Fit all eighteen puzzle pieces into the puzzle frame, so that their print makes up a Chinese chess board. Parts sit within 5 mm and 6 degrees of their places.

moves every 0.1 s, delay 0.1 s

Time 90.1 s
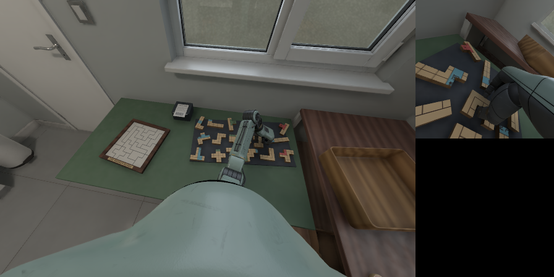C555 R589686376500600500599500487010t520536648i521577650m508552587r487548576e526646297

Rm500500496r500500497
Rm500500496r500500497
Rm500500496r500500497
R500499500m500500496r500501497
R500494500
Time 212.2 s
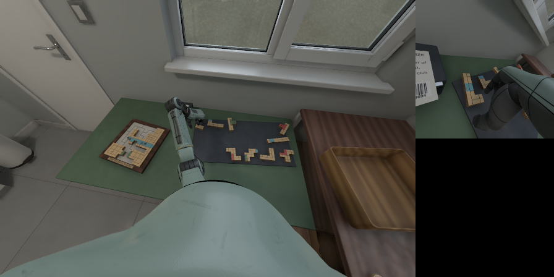C555 R487675403500600501590500544041t519515649i520597650m508552589r487549579e484641305

R559500513500512499500
R558500514500512500500
R558501514500512500500
R559503513500512499500
R558505513500511499500
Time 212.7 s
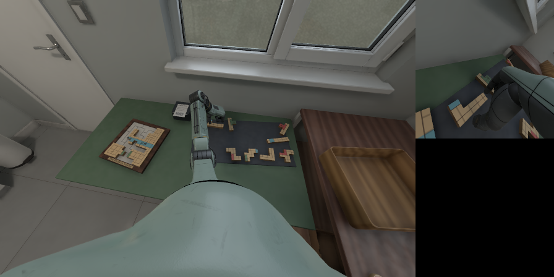C555 R523676411500600500598500519041t519515649i520597650m508552589r487549579e499633316

R553506512500510500500
R547506510501510500500
R535506508501508499500
R522506505500504499500
R511505503500502499500
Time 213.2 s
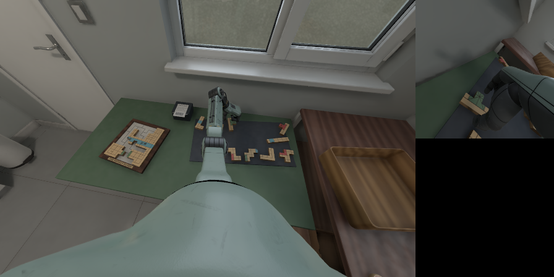C555 R545679416500600500600501504041t519515649i520597650m508552589r487549579e508624324

R504503501
hold
hold
R499500500
hold
hold
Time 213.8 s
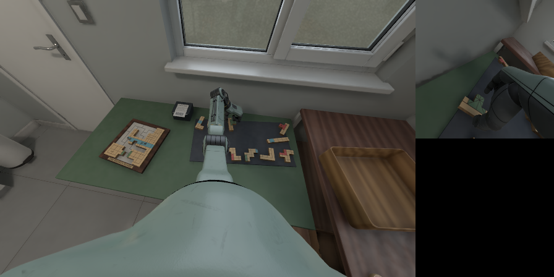C555 R547681416500600500600500503041t519515649i520597650m508552589r487549579e510622325

hold
R500503500
R499507500
R499510500
R500511501
R500509500
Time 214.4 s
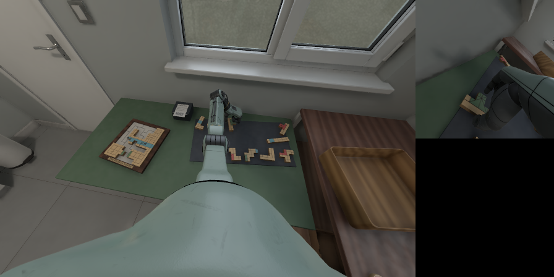C555 R546684416500600500600500503041t519515649i520597650m508552589r487549579e510622326

R500506500
hold
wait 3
Rt500504500i500497500
Rt500505500i500495500
Rt500505500
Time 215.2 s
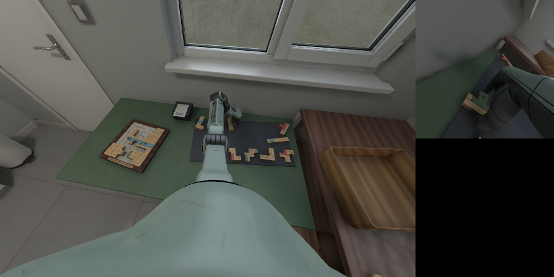C555 R546686417500600500600500503039t519516649i520596650m508552589r487549579e510622326

Rt500504500i500495500
Rt500504500i500498500
Ri500495499
Rt501512498i501487498m500500497r500500497
Rt502520496i503479496m500500496
Rt502522496i503478496r500500496
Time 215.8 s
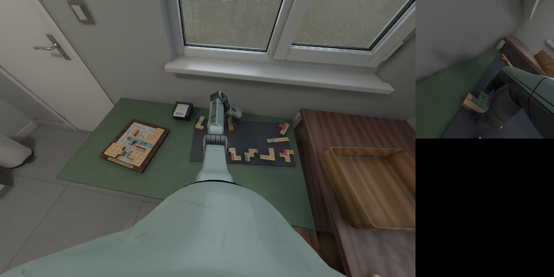C555 R546686417500600500600500503033t519520649i519592650m508552589r487549579e510622326

Rt502523496i503477496m500500496r500500497
Rm500500496r500500497
Rm500500496r500500497
Ri503477495m500500496r500501497
hold
